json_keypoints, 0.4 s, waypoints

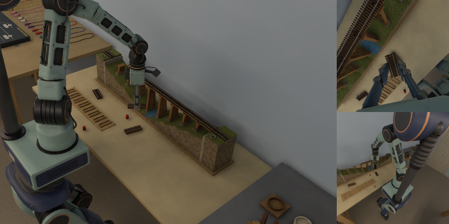R 423 40 145, 0 -1 -100, -61 -79 1, 30. Base. Camera -370 -1013 1112, 54 58 -61, 76 -65 6
{"arm": {"points": [423.0, 40.8, 265.2, 438.5, 59.8, 145.1, 408.0, 19.8, 145.4]}, "base": [0.0, 0.0, 0.000]}

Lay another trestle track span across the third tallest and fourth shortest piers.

{"arm": {"points": [457.6, 128.1, 295.2, 467.7, 132.2, 175.3, 449.8, 123.3, 175.2]}, "base": [0.2, -0.1, 0.000]}
